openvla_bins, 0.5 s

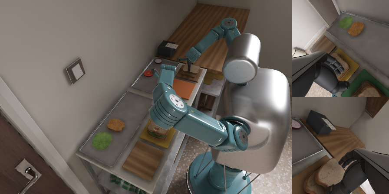R 311 -216 1327, 8 60 79, 29 -78 56, 68, tips 15 5 124, 21 87 125, 4 88 125. L 79 46 987, 25 36 90, 49 -85 21, 30, tips 15 -24 125, 21 -69 125, 4 -70 126. Base. Camera 864, -4 -70 -71

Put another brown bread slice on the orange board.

141 109 136 73 124 155 82 128 141 128 128 119 128 128 119 128 71 165 89 131 152 170 80 128 128 128 128 128 128 128 128 128 128 128 128
